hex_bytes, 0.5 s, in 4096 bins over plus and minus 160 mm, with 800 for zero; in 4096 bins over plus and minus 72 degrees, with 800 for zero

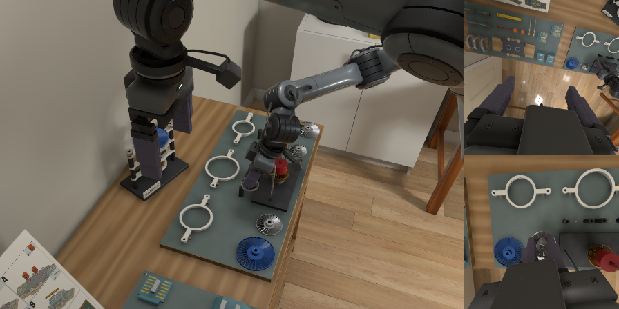R 73 869 841, -34 94 6, 18 1 98, 20. L -82 417 468, 0 100 0, 33 0 95, 94. Base. Camera 1042, 2 68 73, 100 -3 0

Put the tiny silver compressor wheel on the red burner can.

726C0742C7D37FB88EFFE800800800800800800000800800800
